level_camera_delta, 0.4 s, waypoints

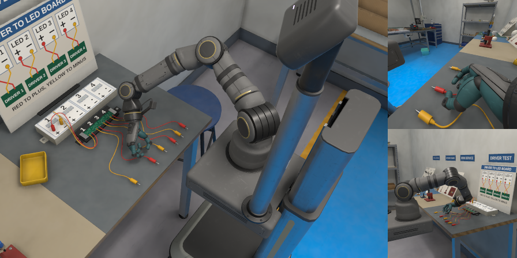R -84 1091 757, 58 74 -34, -51 0 -86, 11, tips 14 23 90, 15 56 91, 6 37 62. Base. Camera 1117, 6 78 62, 100 -7 0

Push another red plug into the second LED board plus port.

R521524486499501500501t500500500i500500500m500500500 B500500500
